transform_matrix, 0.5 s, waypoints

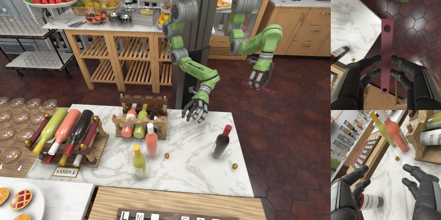R 511 -327 163, 55 -71 -44, -76 -20 -62, 77, tips 18 -47 146, 18 46 147, -18 47 147, -18 -46 146. L 497 68 244, 26 -8 -96, -17 98 -13, 19, tips 18 18 144, 18 -17 144, -18 -18 145, -18 18 145. Base. Camera 979 -653 809, -64 25 -73, 36 93 0
right matrix: -0.347 -0.757 0.553 0.511 -0.678 -0.204 -0.706 -0.327 0.647 -0.620 -0.443 0.163; gripper: 0.077; thumb: 0.018 -0.047 0.146; index: 0.018 0.046 0.147; middle: -0.018 0.047 0.147; ring: -0.018 -0.046 0.146
left matrix: -0.949 -0.173 0.262 0.497 -0.199 0.977 -0.079 0.068 -0.243 -0.127 -0.962 0.244; gripper: 0.019; thumb: 0.018 0.018 0.144; index: 0.018 -0.017 0.144; middle: -0.018 -0.018 0.145; ring: -0.018 0.018 0.145
base: 0.000 0.000 0.000

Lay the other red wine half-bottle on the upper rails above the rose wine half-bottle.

right matrix: -0.071 -0.699 0.712 0.536 -0.583 -0.550 -0.598 -0.298 0.809 -0.457 -0.369 0.153; index: 0.018 0.047 0.147
left gripper: 0.004; thumb: 0.018 0.015 0.143; index: 0.018 -0.014 0.144; middle: -0.018 -0.015 0.144; ring: -0.018 0.015 0.144
